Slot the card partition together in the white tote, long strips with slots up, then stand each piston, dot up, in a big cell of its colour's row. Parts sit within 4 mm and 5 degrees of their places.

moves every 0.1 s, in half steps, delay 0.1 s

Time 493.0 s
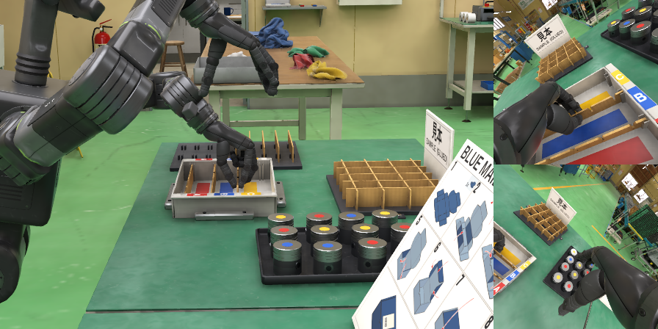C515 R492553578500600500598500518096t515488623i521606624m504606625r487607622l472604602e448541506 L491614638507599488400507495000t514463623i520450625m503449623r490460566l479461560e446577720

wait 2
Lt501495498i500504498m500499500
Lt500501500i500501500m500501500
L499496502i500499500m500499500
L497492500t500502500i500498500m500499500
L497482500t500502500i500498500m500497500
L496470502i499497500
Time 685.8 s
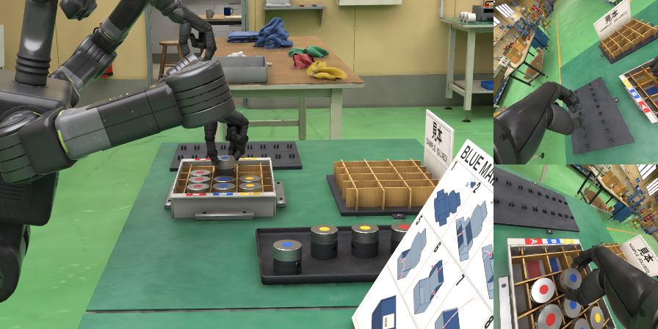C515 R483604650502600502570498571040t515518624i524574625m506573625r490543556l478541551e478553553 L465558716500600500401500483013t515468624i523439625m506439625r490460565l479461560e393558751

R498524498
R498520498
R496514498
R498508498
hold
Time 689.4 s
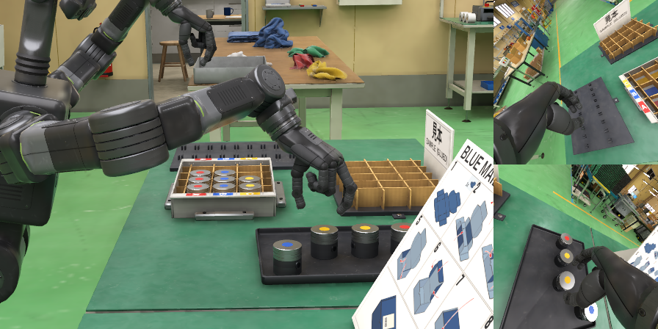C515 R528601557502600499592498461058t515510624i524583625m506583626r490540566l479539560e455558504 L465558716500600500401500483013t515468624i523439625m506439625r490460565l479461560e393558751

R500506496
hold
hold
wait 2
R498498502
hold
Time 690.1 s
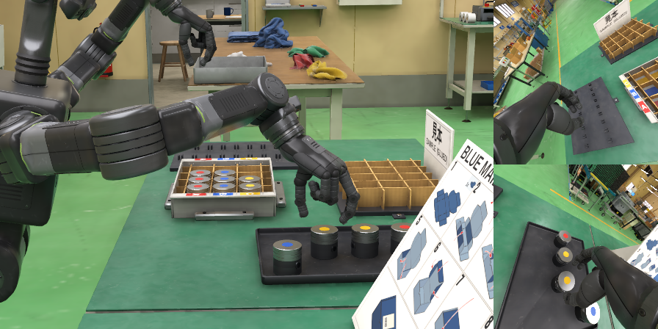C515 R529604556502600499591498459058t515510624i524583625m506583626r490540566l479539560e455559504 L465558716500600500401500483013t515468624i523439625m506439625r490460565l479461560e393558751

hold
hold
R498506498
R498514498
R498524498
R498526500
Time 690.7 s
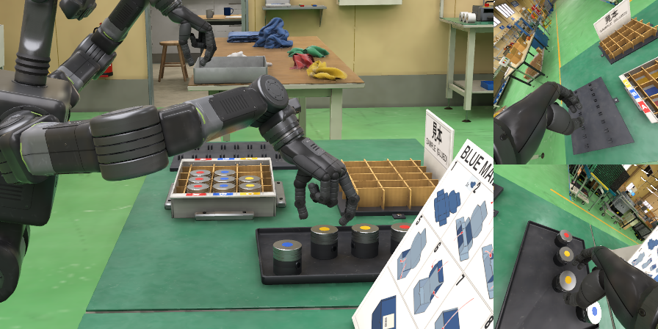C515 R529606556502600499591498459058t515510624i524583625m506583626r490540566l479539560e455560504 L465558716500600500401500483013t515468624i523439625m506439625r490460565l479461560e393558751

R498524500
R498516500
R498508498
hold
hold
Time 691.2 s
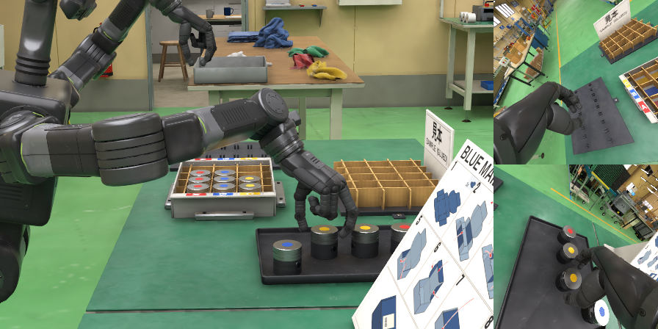C515 R529611556502600499591498459058t515510624i524583625m506583626r490540566l479539560e455562504 L465558716500600500401500483013t515468624i523439625m506439625r490460565l479461560e393558751

hold
Rt500507500i500495500m500495499
Rt500511500
Rt500506500i500495500m500495499
Rt500504500i500495500m500495500
Rt500503500i500495500
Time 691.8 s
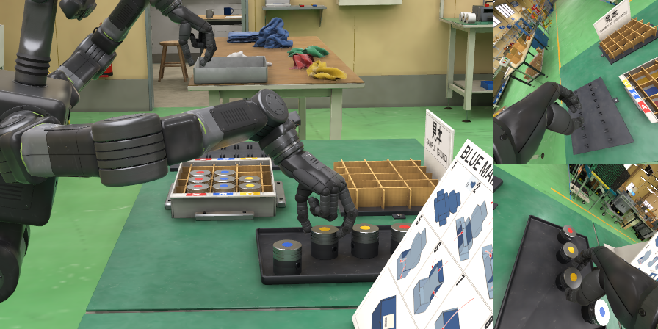C515 R529611556502600499591498459045t515517624i524577625m506578625r490540566l479539560e455562504 L465558716500600500401500483013t515468624i523439625m506439625r490460565l479461560e393558751

Rm500496500
Rt500502500i499500500m500499500l500500499
Rt501508499i499497500m500498500r500501498l500500498
Rt501513498i499495499m500496499r500500497l501500497
Rt501514498i499494499m500495499r500500497
R500490500t501514498i499491499m500492498r500500497l501501497
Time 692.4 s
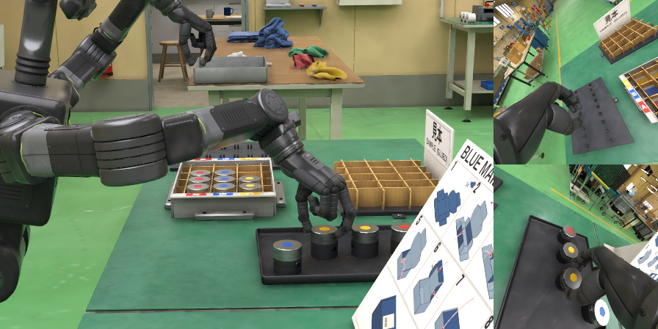C515 R529611556502600499591498459042t515519624i524576625m506576625r490540564l479539558e455562504 L465558716500600500401500483013t515468624i523439625m506439625r490460565l479461560e393558751

R500474500r500500497
R498452500r500500497l500500498
R498432500t501514497r500500497l500500498
R492426518500494500500l500500498e502470510
R482432550500482500500i499493499m500494499r500501497l500501498e506466518
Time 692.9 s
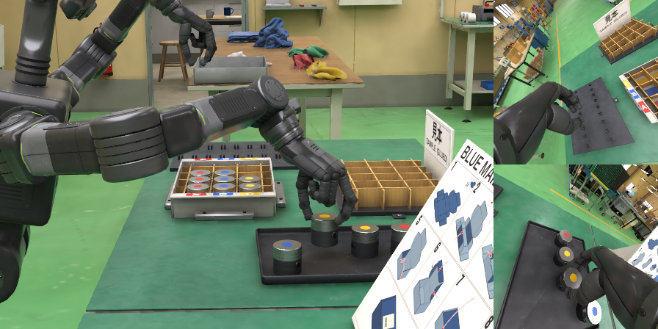C515 R529601556502600499591497459040t515519624i524575626m506575625r490540559l479540554e455558505 L465558716500600500401500483013t515468624i523439625m506439625r490460565l479461560e393558751

R470450580500472500500e512470522
R465474598500464500500l500501498e520482528
R465488608500460500500r499501499e524488530
R463496608500460500500e528488538
R463496606500460500500t500513498r499501499l500501499e528484542
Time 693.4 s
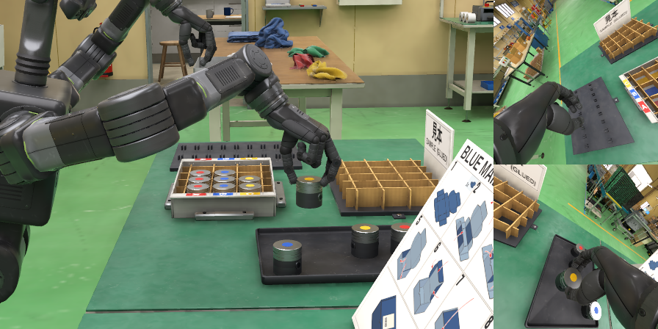C515 R522593578502600499599498485040t515519624i524575626m506575625r490541557l478541552e460553512 L465558716500600500401500483013t515468624i523439625m506439625r490460565l479461560e393558751

R461498608500460500500
R463498606502460500500
R463500606502460500500i500493499m500494498r500501499
R465498606502460500500t500513498
R463496606500460500500t500512498
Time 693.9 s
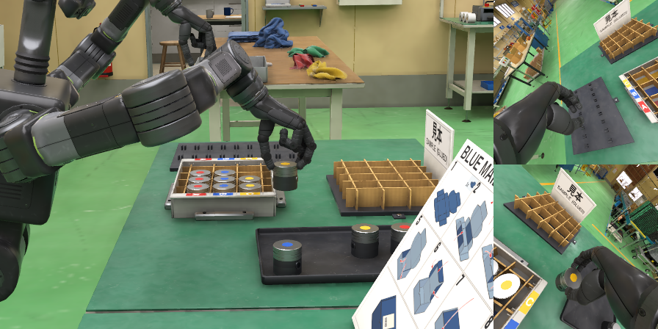C515 R512593605503600500598497520040t515519624i524575626m506575625r490542556l478542551e468550524 L465558716500600500401500483013t515468624i523439625m506439625r490460565l479461560e393558751

R463496606500460500500r500501500e530492562
R463496606502460500500e526490566
R463500608502460500500
R463500606502460500500
R467502598502462500500
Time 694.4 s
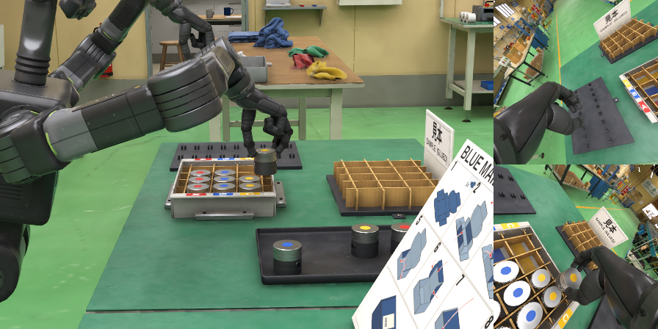C515 R503593633502600501585498553040t514519624i524575626m506575625r490543556l478542551e474549541 L465558716500600500401500483013t515468624i523439625m506439625r490460565l479461560e393558751

R470506584502466500500
R476512564502474500500
R482516544502484500500t502512498i499494499m500495499
R490512522502492500500
R496508508
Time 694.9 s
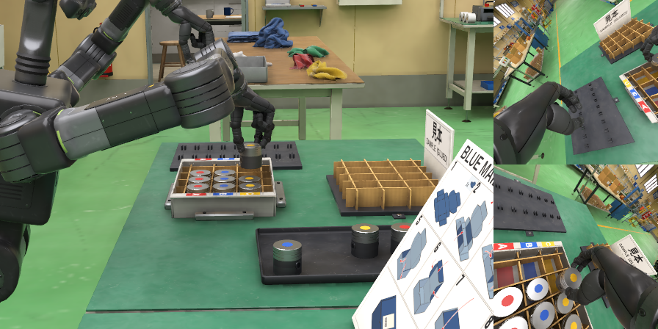C515 R497596650501600502571498571041t515519624i524575626m506575625r490543556l478542551e477552552 L465558716500600500401500483013t515468624i523439625m506439625r490460565l479461560e393558751

hold
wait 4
R498496496
hold
R498496496
hold
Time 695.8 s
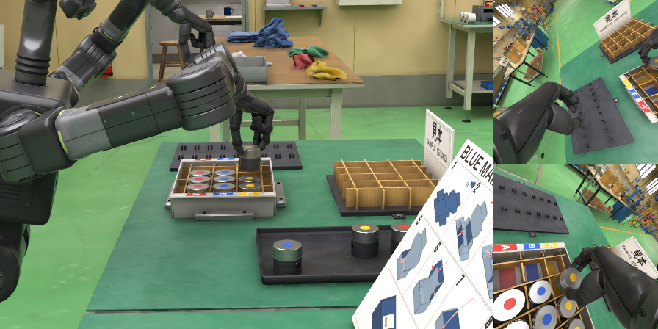C515 R497597651501600502570498571041t515519624i524575626m506575625r490543556l478542551e477552552 L465558716500600500401500483013t515468624i523439625m506439625r490460565l479461560e393558751

hold
R498506496
R496514494
R496520494
R498518496
R498522498
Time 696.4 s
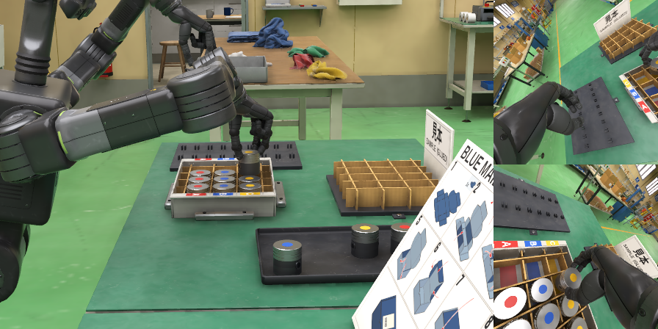C515 R497600650502600502570498571041t515519624i524575626m506575625r490543556l478542551e478553552 L465558716500600500401500483013t515468624i523439625m506439625r490460565l479461560e393558751

R498526498
R498530498
R498528498
R496524498e502506502
R498520498
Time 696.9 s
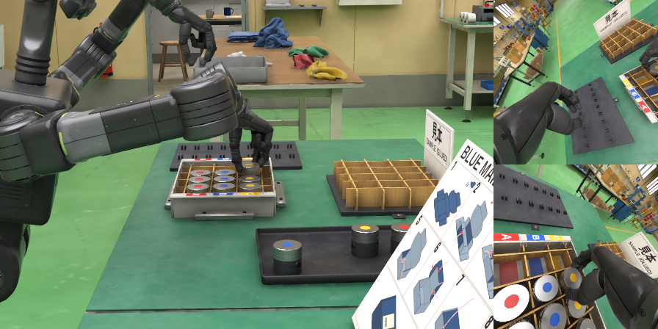C515 R496607650501600502570498571041t515519624i524575626m506575625r490543556l478542551e479557552 L465558716500600500401500483013t515468624i523439625m506439625r490460565l479461560e393558751

R498512498
R498508498
hold
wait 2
Rt500506499i500497499m500497499
R498498498t500499500i500499500m500499500
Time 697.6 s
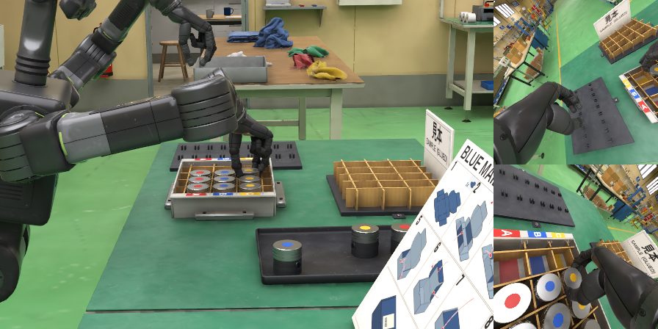C515 R496610650501600502570498571041t515519624i524575626m506575625r490543556l478542551e479557552 L465558716500600500401500483013t515468624i523439625m506439625r490460565l479461560e393558751

R500494498i500501500m500501500
R500490500500500498500t500498500i500502500m500502500
R500478500t500498500i500503500m500503500
R502466498t500497500i500503500m500503500
R508454488500504500500t500493500i500507500m500507500r500498504l500498503
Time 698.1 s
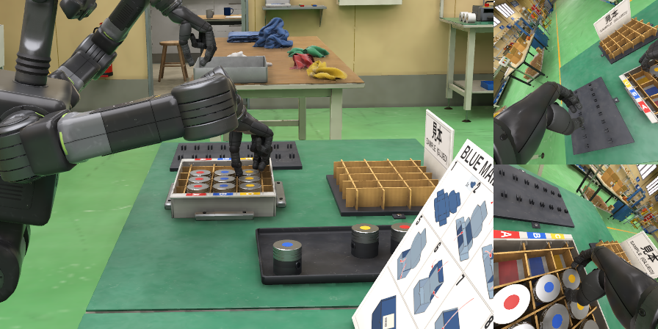C515 R497607651502600502570497571046t515516624i525578626m506577625r490543556l478542551e478556552 L465558716500600500401500483013t515468624i523439625m506439625r490460565l479461560e393558751

R518448472500508500500i499506500r500499504l500499503
R536454446500516500500m500504500r500498507l501498506
R552466422500524500500l501499503
R561480408500530500500r500500504
R563488406500530500500r500500502l500500502
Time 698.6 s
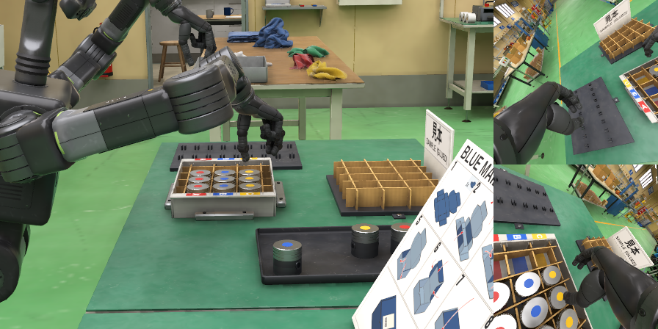C515 R504598641502600501577498564058t515510624i524584626m506583625r490541562l479540556e476552545 L465558716500600500401500483013t515468624i523439625m506439625r490460565l479461560e393558751

R564496408500530500500r500500502
R563496406500532500500
R563498406500532500500r500500502l500500502e482500454
R563498404500530498500r500499501
R563498404500530498500
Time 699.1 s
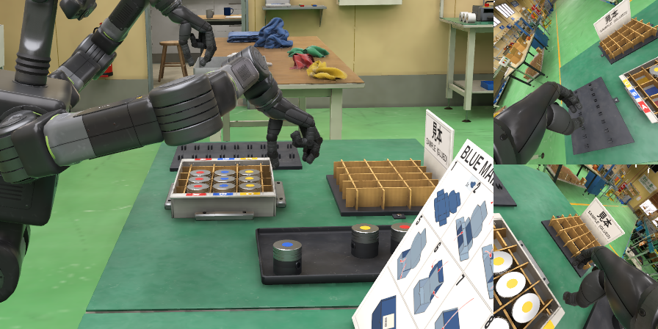C515 R522597616502600501592498538059t515510624i524584626m506583625r490541566l478540559e471554529 L465558716500600500401500483013t515468624i523439625m506439625r490460565l479461560e393558751

R563498406500530500500l501499501
R566498406500532500500
R564498406498530500500
R565496404498532498500
R563496406500530498500
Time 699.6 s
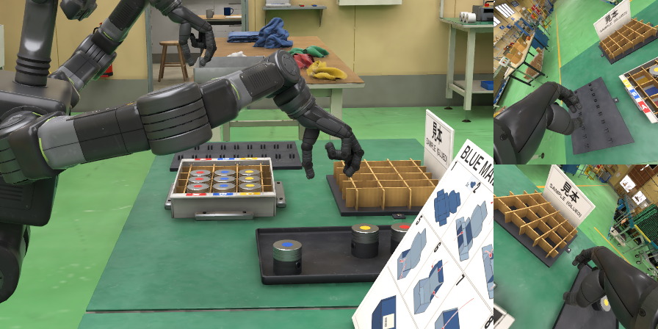C515 R537597595502600501599498515059t515510624i524584626m506583625r490540566l479539560e469556523 L465558716500600500401500483013t515468624i523439625m506439625r490460565l479461560e393558751

R563498406500532498500
R563500406500530500500
R563502406500530500500e504500506
R562504410500530498500
R554510420498528498500
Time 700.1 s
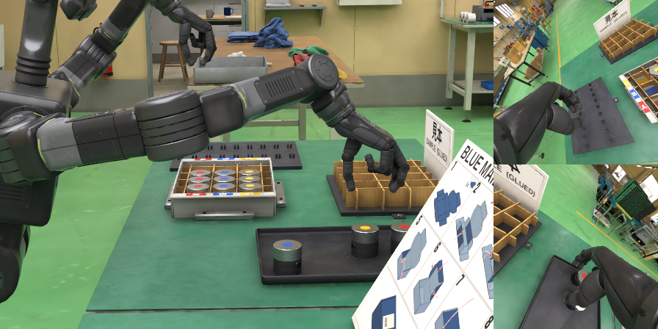C515 R556597569502600500599498486059t515510624i524584626m506583625r490540566l479539560e469557522 L465558716500600500401500483013t515468624i523439625m506439625r490460565l479461560e393558751

R544522436498522498500
R530528456500514498500
R516528476500508498500
R504516490
hold
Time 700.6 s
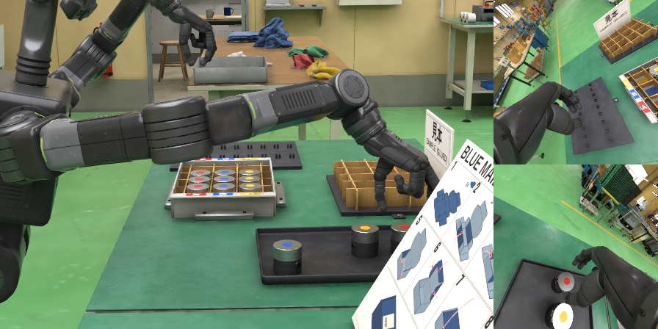C515 R564603557503600499596497472059t515510624i524584626m506583625r490540566l479539560e470560524 L465558716500600500401500483013t515468624i523439625m506439625r490460565l479461560e393558751

hold
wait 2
R498498500
R498498502
hold
hold
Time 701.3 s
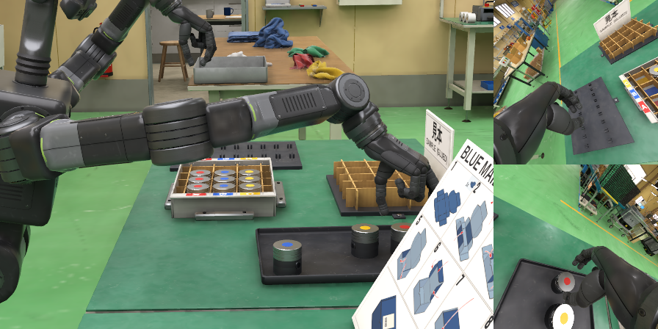C515 R564603557503600499596497472059t515510624i524584626m506583625r490540566l479539560e470560524 L465558716500600500401500483013t515468624i523439625m506439625r490460565l479461560e393558751

hold
R498508498
R496516498500500502500
R496526498
R498526498
R498524498
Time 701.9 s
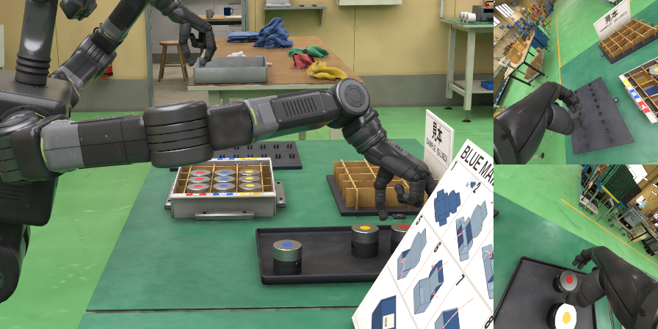C515 R564606557502600499596498472059t515510624i524584626m506583625r490540566l479539560e471561524 L465558716500600500401500483013t515468624i523439625m506439625r490460565l479461560e393558751

R498514498
R498506498
hold
hold
R498498500
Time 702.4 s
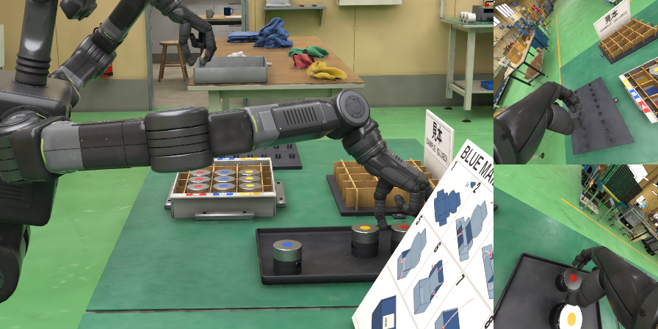C515 R564610557502600499596498472059t515510624i524584626m506583625r490540566l479539560e471563523 L465558716500600500401500483013t515468624i523439625m506439625r490460565l479461560e393558751

hold
Rt500506500i500495500m500494500
Rt500511500i500489500m500490500
Rt500504500i500499500m500498500l500500499
Rt500508499i500497499m500496499r500501498l500500498
Rt500498500i500496500m500497500r500501500l500501500
Rt500503500i500495500m500496500
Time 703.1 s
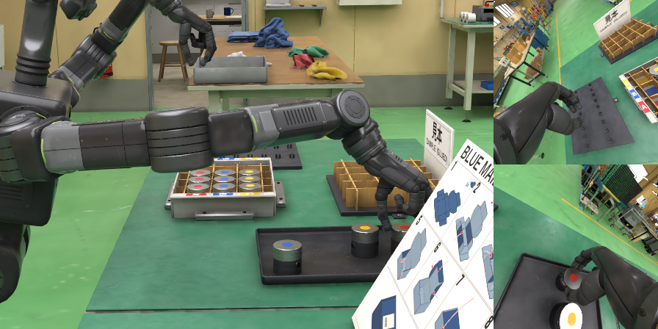C515 R564611557502600499596498472043t515518624i524577625m506577625r490540565l479539559e471563523 L465558716500600500401500483013t515468624i523439625m506439625r490460565l479461560e393558751

Rt501508499i500494500m500495499r500500498l500500498
Rt501515498i499495499m500494498l500500497
R498490498r500500497l501500497
R498476498t501515497i499492498m500492498r500500497l501501498
R498454500r500500497l501501498
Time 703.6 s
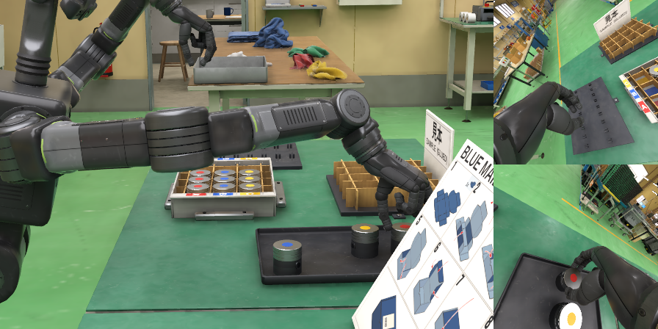C515 R564610557502600499596498472041t515519624i523575625m506575625r490540563l479540557e471563523 L465558716500600500401500483013t515468624i523439625m506439625r490460565l479461560e393558751

R498436500i500492499l500500498
R486428512500496500500r500500497l500500498
R466432536500490500500
R446448560500484500500r500501497l500501498
R432468574500478500500
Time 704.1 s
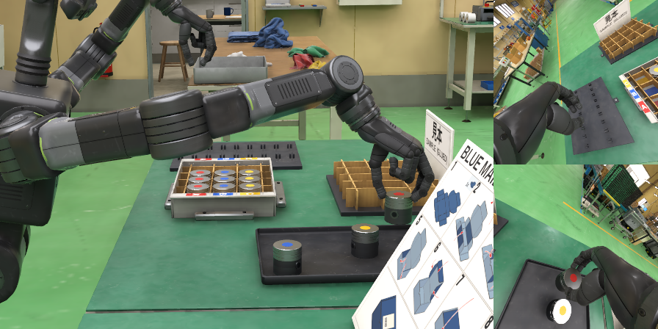C515 R559594563503600499597497478040t515519624i524574625m507574625r490541558l479540553e469556523 L465558716500600500401500483013t515468624i523439625m506439625r490460565l479461560e393558751

R426488580500476500500
R426496582500476500500r499501499l500501498
R426498584500476500500e494490496
R424498584500474502500e498484504
R422498584502474502500r500501499
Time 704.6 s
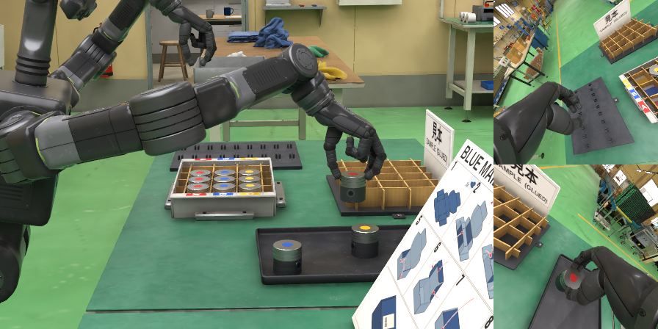C515 R540593584503600499600497499040t515519624i524574625m507574625r490542557l478542551e467554521 L465558716500600500401500483013t515468624i523439625m506439625r490460565l479461560e393558751

R424498584502476502500
R424498584500476500500
R424496584500474500500
R424496582500474500500
R424498584502476502500
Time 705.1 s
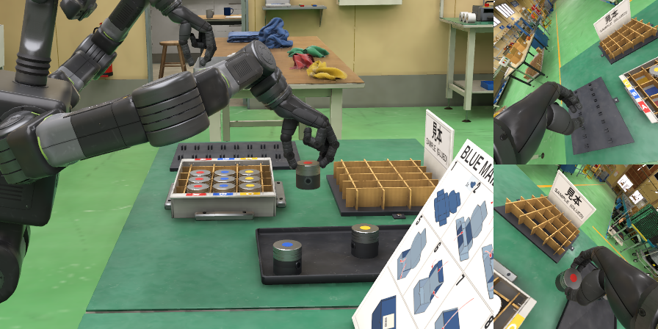C515 R523593603503600500598497518040t515519624i524574625m507574625r490543556l478542551e468552524 L465558716500600500401500483013t515468624i523439625m506439625r490460565l479461560e393558751

R424498584500476502500
R426498582500476500500
R424498582500474500500e514484548
R426498582502476500500e514484552
R424498582502476500500e514486556
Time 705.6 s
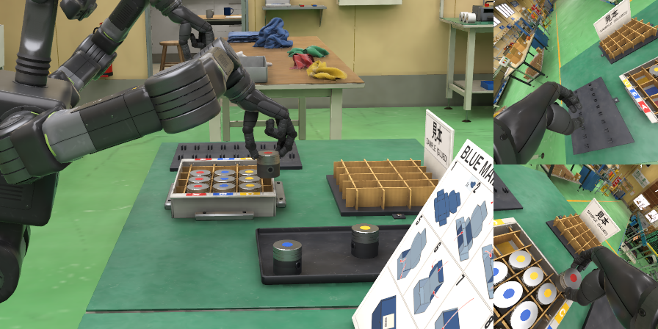C515 R503593627503600500591497540040t515519624i524574625m507574625r490543556l478542551e472548537 L465558716500600500401500483013t515468624i523439625m506439625r490460565l479461560e393558751

R424498582500476500500e514488560
R424498582500474502500e512488566
R426496582500476502500e510488572
R426496580502476500500e506488572
R426500580502476500500
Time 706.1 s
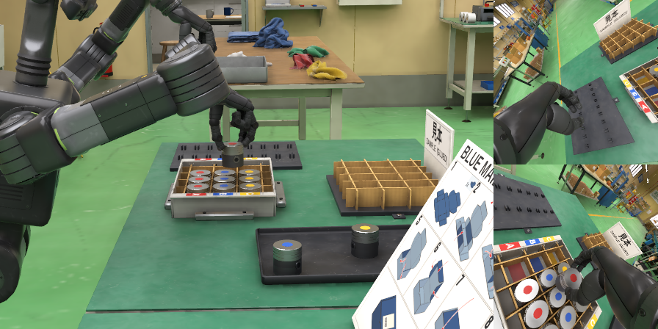C515 R484593648502600501581498559040t515519624i524574625m507574625r490543556l478542551e475544553 L465558716500600500401500483013t515468624i523439625m506439625r490460565l479461560e393558751

R430504576500476500500
R440506568500480500500
R452512550502484500500
R466516532502490500500
R482514516502494500500
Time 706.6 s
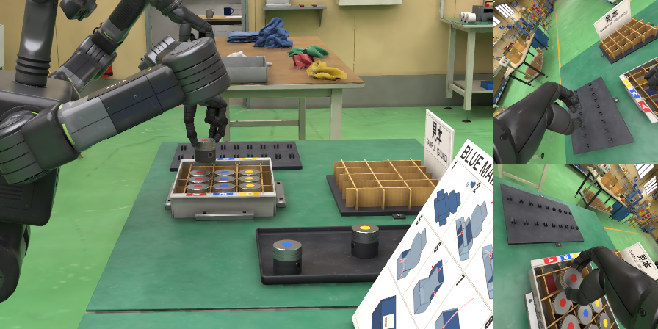C515 R470596663502600501571497571040t515519624i524574625m507574625r490543556l478542551e475544568 L465558716500600500401500483013t515468624i523439625m506439625r490460565l479461560e393558751

R492506506
hold
hold
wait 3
R500498494
hold
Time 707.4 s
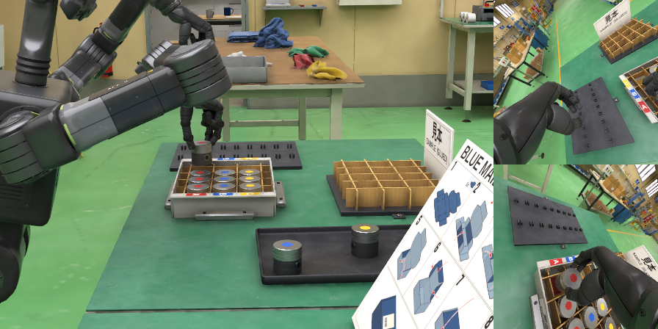C515 R469597664502600502570497571040t515519624i524574625m507574625r490543556l478542551e475545569 L465558716500600500401500483013t515468624i523439625m506439625r490460565l479461560e393558751

hold
hold
R496506500
R496514500
R496518498
R498518496
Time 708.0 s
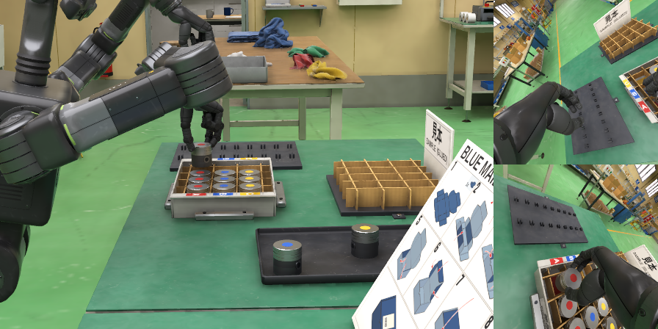C515 R469599664502600502570497571040t515519624i524574625m507574625r490543556l478542551e476546569 L465558716500600500401500483013t515468624i523439625m506439625r490460565l479461560e393558751

R498520498
R498524498
R496528498
R498530498
R498524498
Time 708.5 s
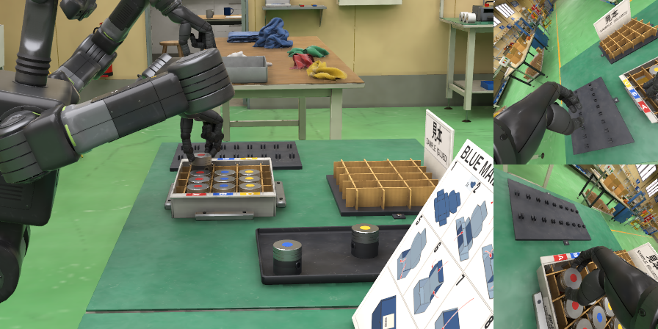C515 R469606664502600502570497571040t515519624i524574625m507574625r490543556l478542551e477550570 L465558716500600500401500483013t515468624i523439625m506439625r490460565l479461560e393558751

R498518498
R498512498
R498508498
R498502498
Rt502514498i498492499m499493499
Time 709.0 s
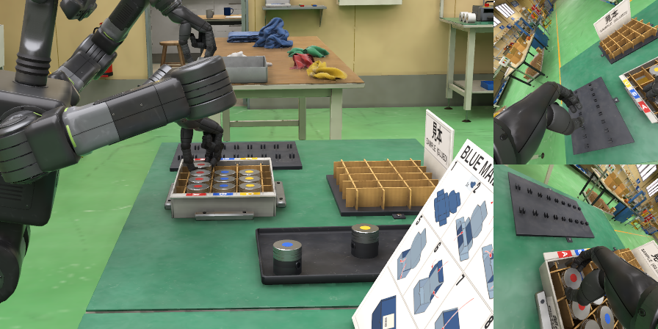C515 R469610664502600502570497571040t515519624i524574625m507574625r490543556l478542551e477552570 L465558716500600500401500483013t515468624i523439625m506439625r490460565l479461560e393558751

hold
hold
Rt501507499i500496499m500497499
R500498498t499500500i501500500m501500500
R500494498t500499500i501501500m501501500
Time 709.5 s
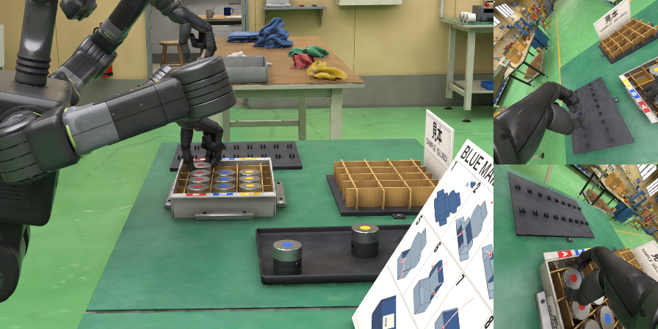C515 R469610664502600502570497571041t515518624i523574626m506575626r490543556l478542551e477552571 L465558716500600500401500483013t515468624i523439625m506439625r490460565l479461560e393558751

R500490500t500498500i500502500m500502500
R500478500t500498500i500502500m500502500
R502466498t500498500i500503500m500503500
R506454484500504500500t500493500i500508500m500507500r500500503l500499503
R510448464500506500500t500494500i500507500r500499504
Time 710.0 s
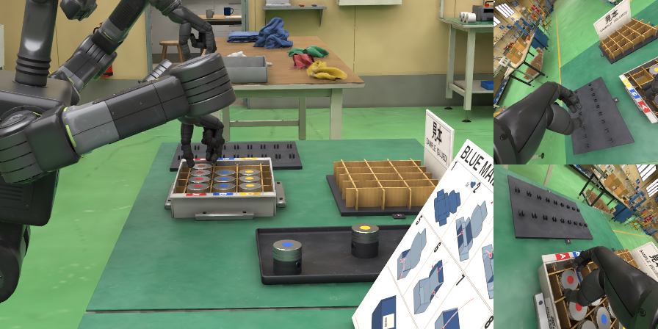C515 R469606664502600502570497571046t515516624i524577626m507577626r490543556l478542551e477550570 L465558716500600500401500483013t515468624i523439625m506439625r490460565l479461560e393558751

R520452432500512500500r500498507l501498506
R528466406500518500500l500499504e490478416
R535480388500522500500r500500504l500500503
R535490384500522500500r500500502l500500502
R535496384500522500500r500500502
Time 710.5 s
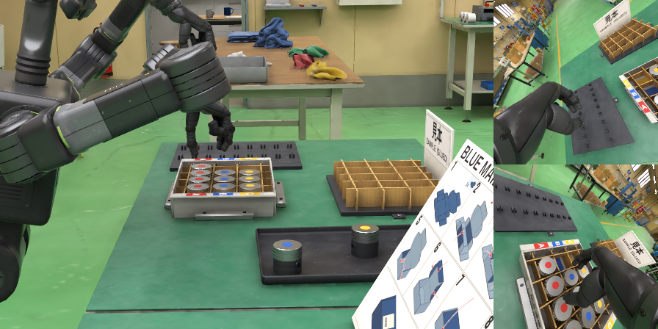C515 R475597647503600502578497563058t515510624i524584626m506583626r490541563l478540557e475545553 L465558716500600500401500483013t515468624i523439625m506439625r490460565l479461560e393558751

R535498386498522500500
R535498384498524500500r500500502l501500501
R535498384498524500500
R535498384500522500500e453520404
R535498386500522500500l500499501e448520406
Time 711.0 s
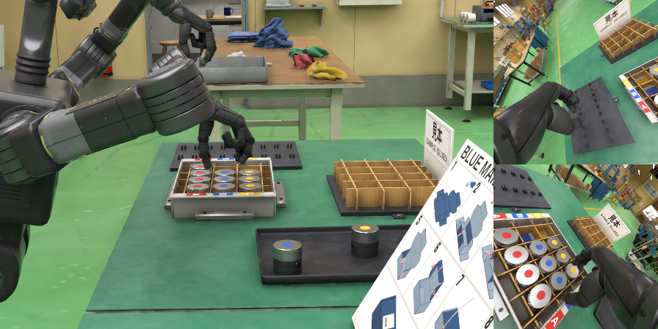C515 R486597616503600501590497544059t515510624i524584626m506583626r490541566l479540559e466550522 L465558716500600500401500483013t515468624i523439625m506439625r490460565l479461560e393558751

R535498384500522500500e442524410
R535498384498522500500
R535498384498522500500
R535498384500524500500
R535498384500524500500
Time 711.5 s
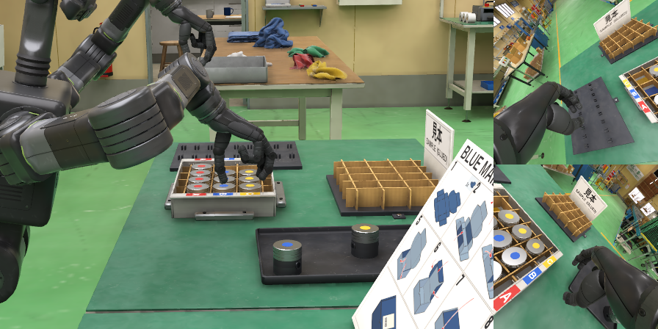C515 R495597590503600501596497528059t515510624i524584626m506583626r490541566l479539560e454556504 L465558716500600500401500483013t515468624i523439625m506439625r490460565l479461560e393558751

R535498384500522500500e436528448
R535498386498522500500
R535498386498522500500
R535502386498522500500
R535504388500522500500
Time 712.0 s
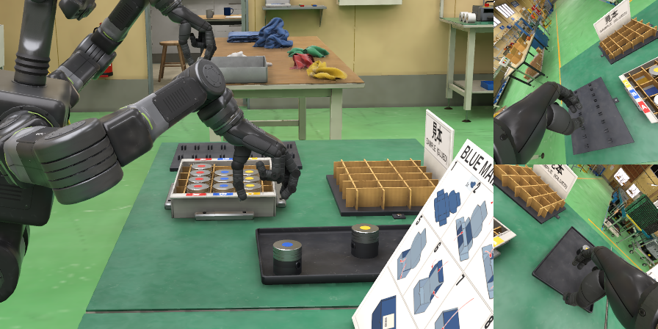C515 R505597558502600500600498507059t515510624i524584626m506583626r490541566l479539560e436565490 L465558716500600500401500483013t515468624i523439625m506439625r490460565l479461560e393558751

R531514402500520500500
R524520420500516498500
R516526448498512498500
R508528470
R502518490
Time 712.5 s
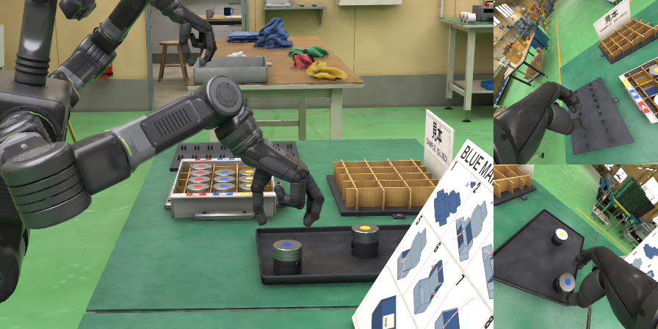C515 R512602538503600500600497493059t515510624i524584626m506583626r490541566l479539560e430570486 L465558716500600500401500483013t515468624i523439625m506439625r490460565l479461560e393558751

hold
hold
R498498500
hold
R498502500
R498510500
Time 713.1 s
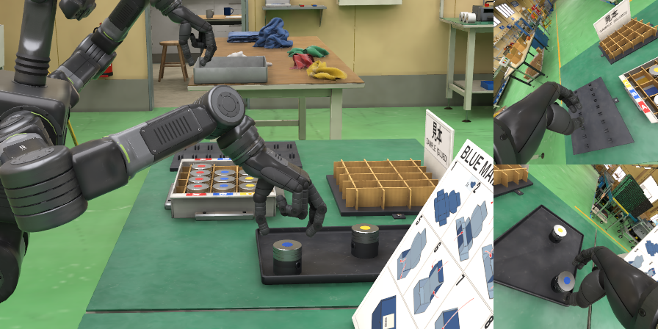C515 R512604537503600499600497493059t515510624i524584626m506583626r490541566l479539560e429571486 L465558716500600500401500483013t515468624i523439625m506439625r490460565l479461560e393558751

R498518500502502500500
R498526500
R496526500
R496520502
R498510502
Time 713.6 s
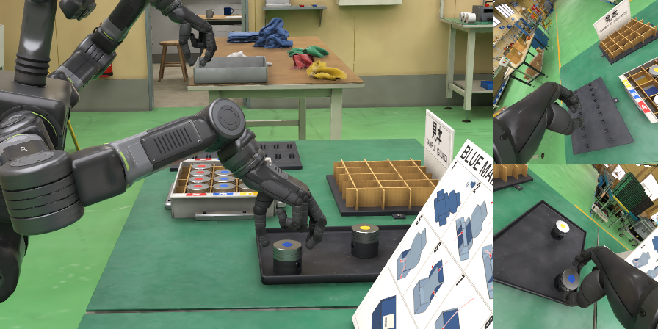C515 R512610537503600500600497492059t515510624i524584626m506583626r490541566l479539560e428572485 L465558716500600500401500483013t515468624i523439625m506439625r490460565l479461560e393558751

hold
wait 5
R498498502
hold
hold
hold
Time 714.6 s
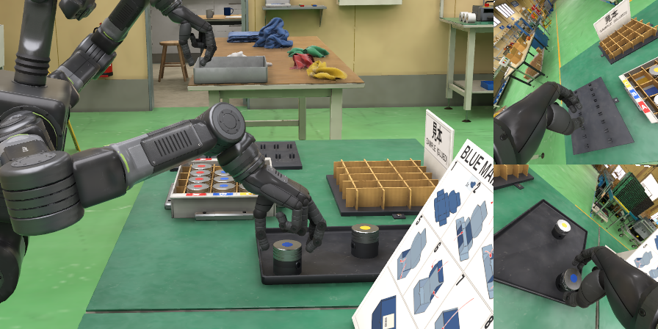C515 R512611538503600500600497492059t515510624i524584626m506583626r490541566l479539560e429572486 L465558716500600500401500483013t515468624i523439625m506439625r490460565l479461560e393558751

Rt500506500i500495499m500495499
Rt500511500i500490499
Rt500506500i500490500m500495500
Rt500504500i500495500m500495500
Rt500497500i500501500
Rt500499500i499499500m500499500
